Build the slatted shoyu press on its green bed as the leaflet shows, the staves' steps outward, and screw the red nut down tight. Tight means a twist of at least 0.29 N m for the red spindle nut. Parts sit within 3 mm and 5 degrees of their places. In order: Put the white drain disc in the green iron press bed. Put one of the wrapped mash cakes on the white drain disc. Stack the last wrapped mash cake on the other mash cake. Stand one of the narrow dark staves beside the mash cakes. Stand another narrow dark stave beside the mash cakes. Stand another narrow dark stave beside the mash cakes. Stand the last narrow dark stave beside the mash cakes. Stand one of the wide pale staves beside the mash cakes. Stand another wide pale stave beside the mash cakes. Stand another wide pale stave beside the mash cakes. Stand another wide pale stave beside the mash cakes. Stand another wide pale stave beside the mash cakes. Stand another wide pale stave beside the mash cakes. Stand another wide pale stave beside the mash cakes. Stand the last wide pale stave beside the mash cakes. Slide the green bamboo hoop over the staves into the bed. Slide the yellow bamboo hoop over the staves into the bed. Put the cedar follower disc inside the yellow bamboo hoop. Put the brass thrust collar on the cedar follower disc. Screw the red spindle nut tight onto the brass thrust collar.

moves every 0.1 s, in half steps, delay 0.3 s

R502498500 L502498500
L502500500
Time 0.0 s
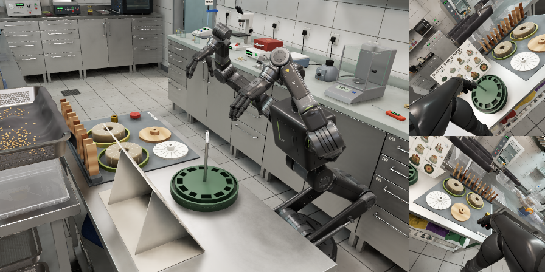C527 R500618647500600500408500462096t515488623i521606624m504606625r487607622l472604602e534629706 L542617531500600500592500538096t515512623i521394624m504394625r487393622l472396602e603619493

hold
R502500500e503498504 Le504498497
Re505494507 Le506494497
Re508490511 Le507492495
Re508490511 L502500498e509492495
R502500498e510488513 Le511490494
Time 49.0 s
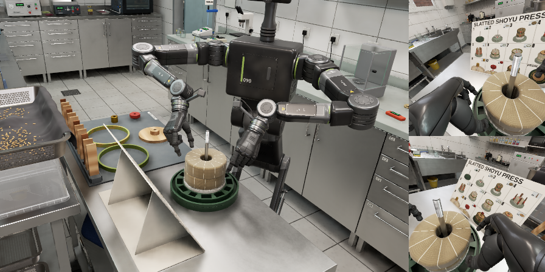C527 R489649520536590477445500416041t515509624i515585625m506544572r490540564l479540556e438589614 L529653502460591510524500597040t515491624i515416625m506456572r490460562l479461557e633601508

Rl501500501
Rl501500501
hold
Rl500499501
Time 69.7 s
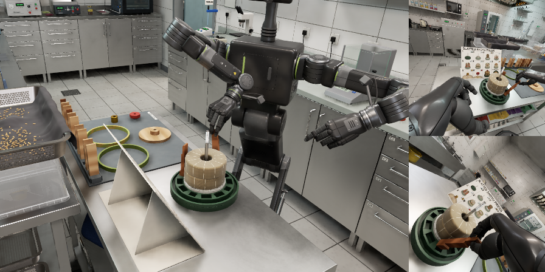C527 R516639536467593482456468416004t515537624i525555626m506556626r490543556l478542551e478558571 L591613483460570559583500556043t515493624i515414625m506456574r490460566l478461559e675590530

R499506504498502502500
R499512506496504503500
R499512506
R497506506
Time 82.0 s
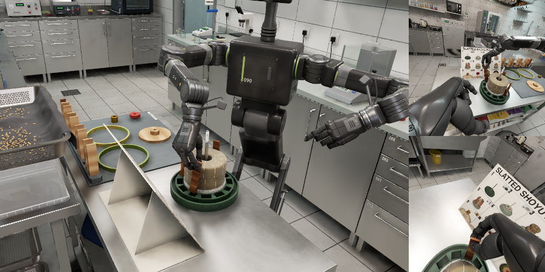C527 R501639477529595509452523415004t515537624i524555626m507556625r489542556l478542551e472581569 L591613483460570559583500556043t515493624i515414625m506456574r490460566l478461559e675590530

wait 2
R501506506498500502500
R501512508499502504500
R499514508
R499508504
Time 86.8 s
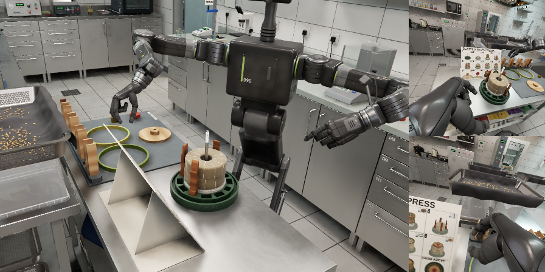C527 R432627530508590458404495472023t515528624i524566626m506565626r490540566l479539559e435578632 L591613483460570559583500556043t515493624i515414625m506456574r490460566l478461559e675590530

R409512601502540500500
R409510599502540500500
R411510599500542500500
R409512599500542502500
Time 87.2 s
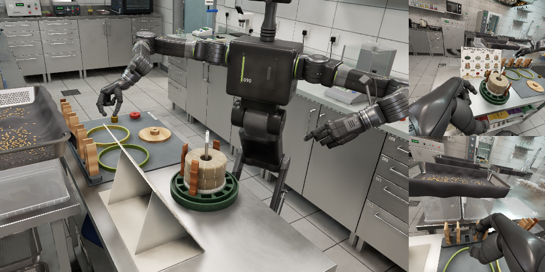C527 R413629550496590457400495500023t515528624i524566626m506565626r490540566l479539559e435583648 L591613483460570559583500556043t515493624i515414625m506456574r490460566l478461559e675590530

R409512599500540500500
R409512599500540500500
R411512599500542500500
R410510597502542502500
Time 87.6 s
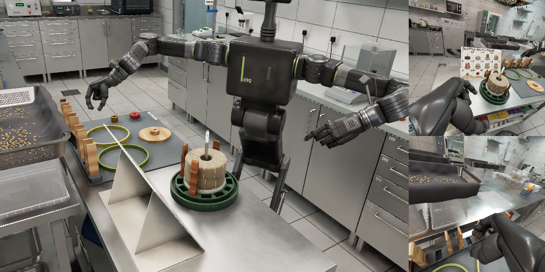C527 R394632569484590460404495529023t515528624i524566626m506565626r490540566l479539559e437586659 L591613483460570559583500556043t515493624i515414625m506456574r490460566l478461559e675590530

R408510597502540502500
R408510597500540500500
R410512597500540500500
R409512599500542500500e494492483 Le502500500
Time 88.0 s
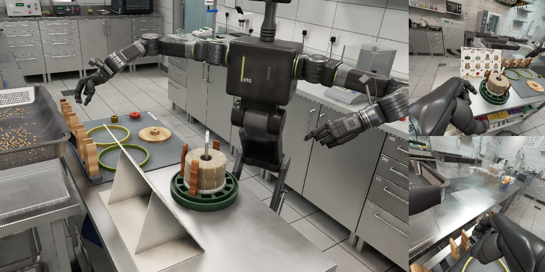C527 R374634589474591467416495555023t515528624i524566626m506565626r490540566l479539559e439588664 L591613484460571559583500556043t515493624i515414625m506456574r490460566l478461559e675590530

R410510595500540502500e490492471
R412512591500540502500e486492459
R435532570502530502500e488500457 Le502500500
R458546544502520502500
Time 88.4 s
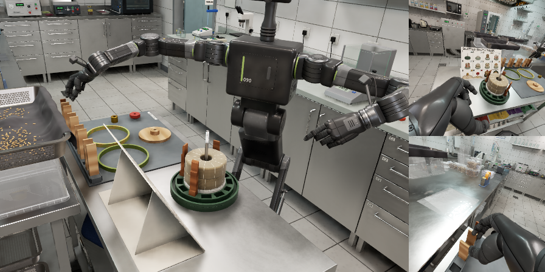C527 R355637609466591475435496576023t515528624i524566626m506565626r490540566l479539559e439588663 L591612484460571559583500556043t515493624i515414625m506456574r490460566l478461559e675590530

R481548521
R495538507
R502522500
hold
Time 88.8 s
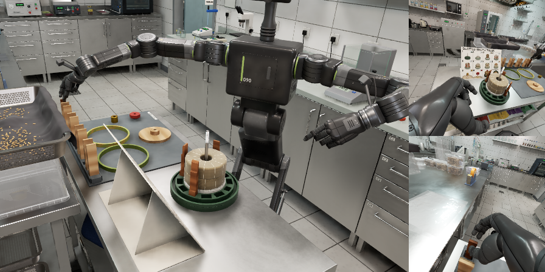C527 R342645622462591483450495587023t515528624i524566626m506565626r490540566l479539559e436587655 L590613484460571559583500556043t515493624i515414625m506456574r490460566l478461559e675590530

hold
hold
hold
hold
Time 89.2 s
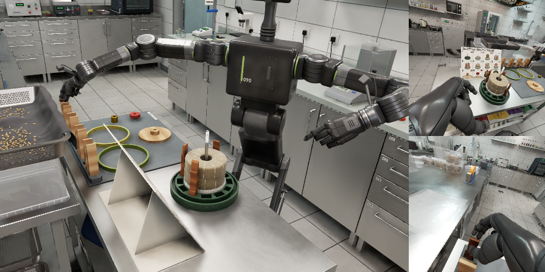C527 R342649623461591483450495587023t515528624i524566626m506565626r490540566l479539559e436588653 L590612484460571559583500556043t515493624i515414625m506456574r490460566l478461559e675590530

R504498497
R505498495
hold
R502496500
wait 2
Rt500505500i500494500m500495500
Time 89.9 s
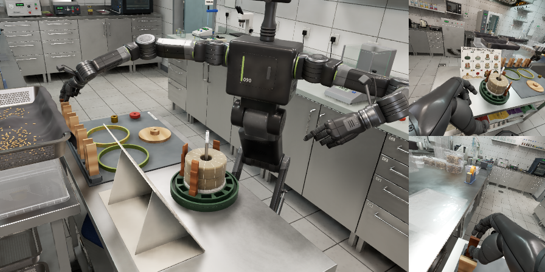C527 R342649622461591483450495587023t515528624i524566626m506565626r490540566l479539559e436588653 L590613484460571559583500556043t515493624i515414625m506456574r490460566l478461559e675590530

Ri500493500m500494500
Rt500505500i500493499m500494499
Rt500504500i500493499m500494499
Rt500504500i500494500m500495500
Rt500504500m500495500
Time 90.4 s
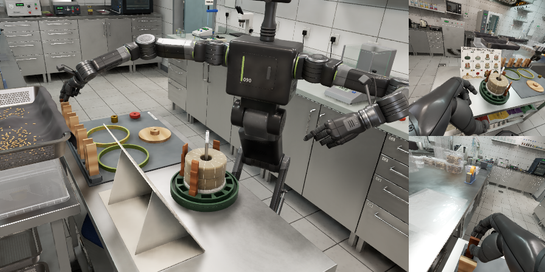C527 R342649622461591483450495587013t515532624i524560626m506561626r490540566l479539559e436588653 L590613484460571559583500556043t515493624i515414625m506456574r490460566l478461559e675590530

R502492500t500503499i500499499m500499499
R502478500t501511496i499496497m500497497r500500498l500500499
R509456505t502519493i498492496m500493496r500500497l501500497
R528432516t502521492i497490496m499491496r500500497
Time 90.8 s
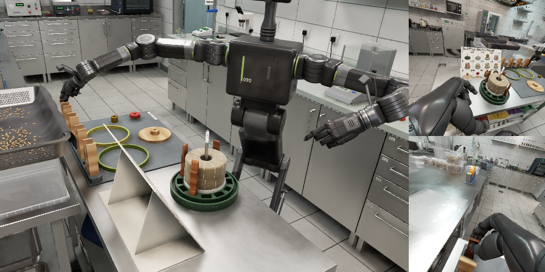C527 R342649622461591483450495587006t515534625i524555626m506556626r490540566l479539559e436588653 L590613484460571559583500556043t515493624i515414625m506456574r490460566l478461559e675590530

R555426521498494500500r500500497l501501497
R589446514498482498500i498489496m499491495r500500497
R610470495499470496500r500500497l500500498
R621486467499456496500m500491496r500500497l500500498e548530586
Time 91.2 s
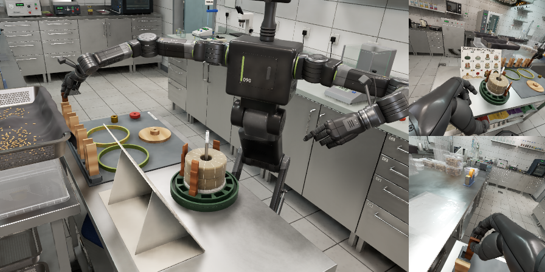C527 R346639624461591483450495587004t515537624i523555625m506556625r490540563l479539556e437587658 L590613483460571559583500556043t515493624i515414625m506456574r490460566l478461559e675590530

R617494443499446494500e542530567
R616498432501442494500r500501497l500501498e538526555
R613498430501442494500e532514544
R615500430501442494500e527514533
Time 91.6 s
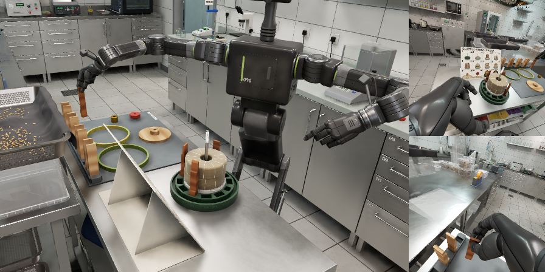C527 R367633621468591474432497573004t515537624i524555625m506556625r490540559l479540554e445590678 L591613484460571559583500556043t515493624i515414625m506456574r490460566l478461559e675590530

R615500430501442492500r500501499l500501499
R617498429501442492500
R615498430501442494500
R615500430503440494500r499501499
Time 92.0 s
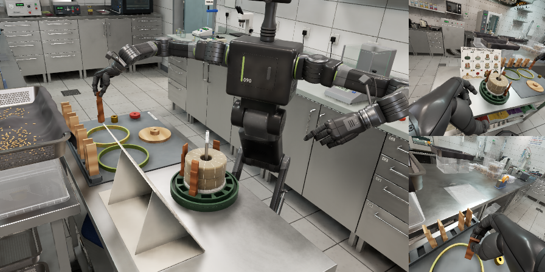C527 R391633608483592465409499541004t515536624i524555625m506556625r490541557l478541552e452594687 L591612484460571559583500556043t515493624i515414625m506456574r490460566l478461559e675590530

R613500428503440494500e495500493
R615500428503442495500e488500486
R615498428503442495500e481494476
R617498427503442495500e473486465
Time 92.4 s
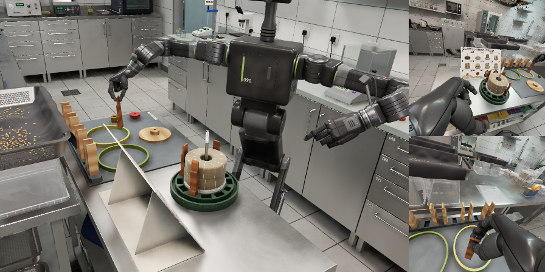C527 R415633595501593464400502502004t515536624i524555625m506556625r490542556l478542551e454595690 L591612484460571559583500556043t515493624i515414625m506456574r490460566l478461559e675590530

R615498426503442495500e465482454
R613500428506442497500
R613498428506442497500
R615498430506444497500
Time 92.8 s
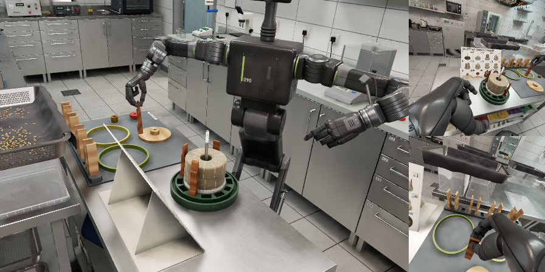C527 R439633581516594470407504464004t515536624i524555625m506556625r489542556l478542551e450593685 L591612484460571559583500556043t515493624i515414625m506456574r490460566l478461559e675590530

R615498428506444497500
R615498428504444499500
R615498428504444499500e467460379
R615498430504444499500
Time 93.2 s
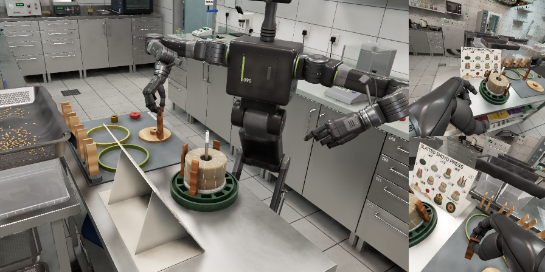C527 R463633568527595483428508431004t515536624i524555625m506556625r489542556l478542551e442588671 L591613484460571559583500556043t515493624i515414625m506456574r490460566l478461559e675590530

R616496432504444501500
R621496437504444501500
R623496443504444501500e515470357
R626496450504444501500e525474361
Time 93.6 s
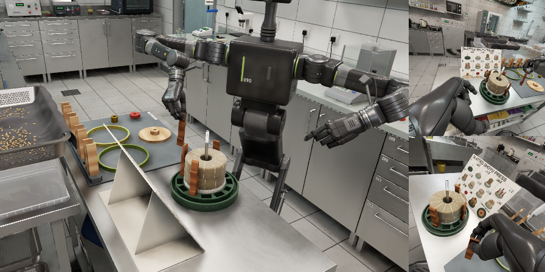C527 R487633554530595498461511409004t515536624i524555625m506556625r489542556l478542551e435581646 L591613483460571559583500556043t515493624i515414625m506456574r490460566l478461559e675590530

R627498454504444501500e538476364
R626498450502442502500e552484364
R619498439503442504500
R606498423503442504500
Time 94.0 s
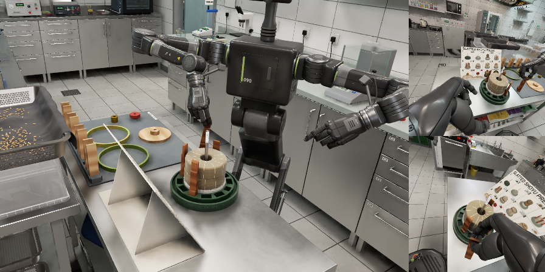C527 R512632544526596513499514401004t515536624i524555625m506556625r489542556l478542551e438575617 L591613483460571559583500556043t515493624i515414625m506456574r490460566l478461559e675590530

R592498407503442504500
R574496389501440504500
R552496382499440504500
R531498387499442504500
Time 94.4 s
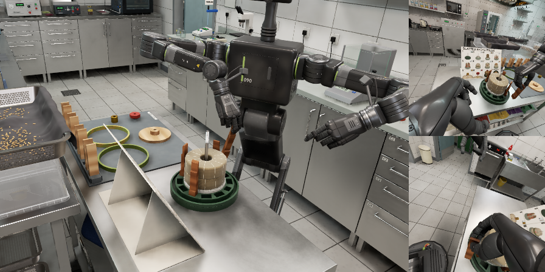C527 R535633531515596525538518409004t515536624i524555625m506556625r489542556l478542551e451573590 L591613483460570559583500556043t515493624i515414625m506456574r490460566l478461559e675590530

R512498397499444504500
R487504421499450504500
R460514447499458504500
R450526477498472502500
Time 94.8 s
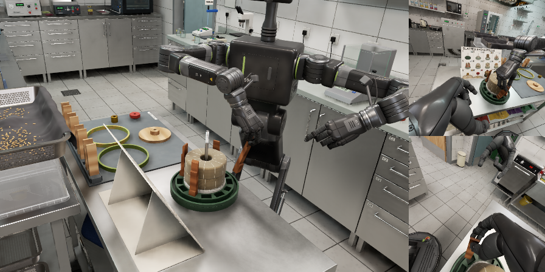C527 R546632509501596529571520432004t515536624i524555625m506556625r489542556l478542551e471580569 L591613483460570559583500556043t515493624i515414625m506456574r490460566l478461559e675590530

R461530497e498514502
R479524507
R491508505498500502500
hold
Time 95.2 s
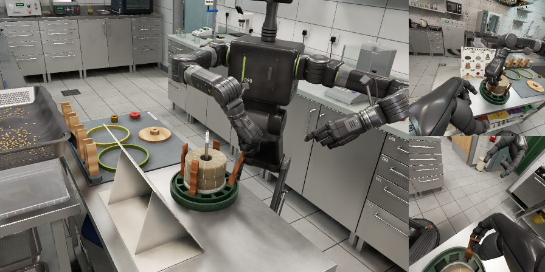C527 R539636498492596528585522452004t515536624i524555625m506556625r489542556l478542551e484586562 L591613483460570559583500556043t515493624i515414625m506456574r490460566l478461559e675590530

hold
hold
R499498504
hold
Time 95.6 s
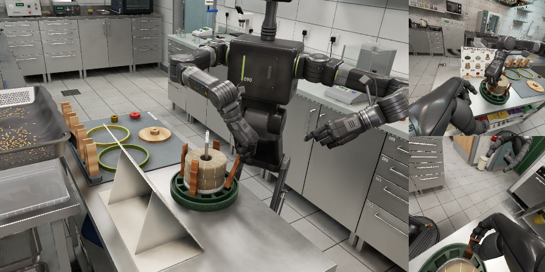C527 R537639499491596528585522453004t515536624i524555625m506556625r489542556l478542551e482587563 L591613483460570559583500556043t515493624i515414625m506456574r490460566l478461559e675589530

R497500505
R495508511496502499500
R496514515494502497500
R496512513
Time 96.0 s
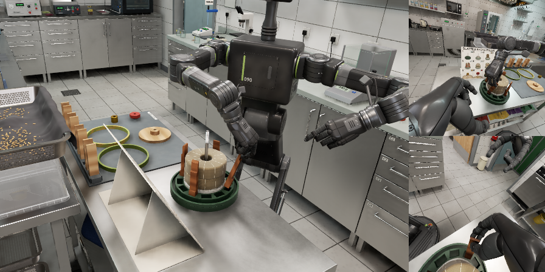C527 R537639499491596528585522453004t515536624i524555625m506556625r489542556l478542551e482587563 L591613483460570559583500556043t515493624i515414625m506456574r490460566l478461559e675589530

R499506506498500498500
R505502503
R509500505
R503498506499500494500t503520492m499490495r500501500
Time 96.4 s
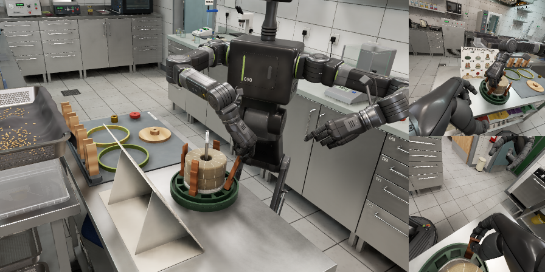C527 R537641501492596525585519451004t515536624i524555625m506556625r489542556l478542551e479588564 L591613483460570559583500556043t515493624i515414625m506456574r490460566l478461559e675589530

R492496503500500488500
R476496499503500479500
R467496496507500475500
R459498496506500471500
